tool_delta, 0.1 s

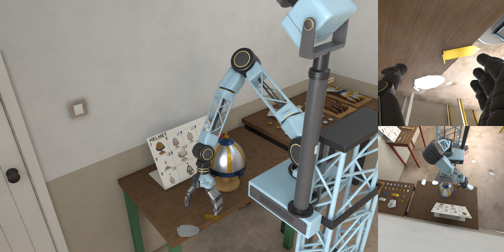R -1 1139 1222, -6 95 -31, 91 -7 -41, 132, tips 0 -79 176, 30 76 178, 0 76 179, -30 77 179. Base. Camera 1200, -3 49 87, 100 6 0

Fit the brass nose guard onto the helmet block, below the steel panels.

R494486491509488526485t500506500i500489500m500489500r500489500 B500500500
